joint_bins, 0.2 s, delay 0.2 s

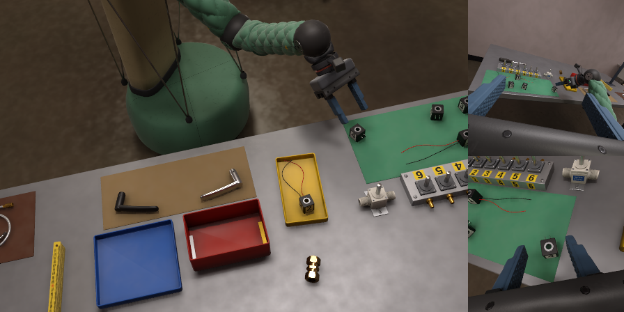R joints 30 -13 26 109 -22 -82 172, 845 -443 81, 64 -33 -70, -46 -89 0, 55. L joints 48 38 -36 101 -69 44 -38, 858 95 302, 29 -95 -7, -95 -30 12, 110. Torso joints 604. Camera 1074 -1352 1185, -33 50 -80, 90 42 -11

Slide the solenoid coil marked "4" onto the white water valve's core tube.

130 129 129 124 127 125 128 128 128 128 128 128 128 128 128 255 128
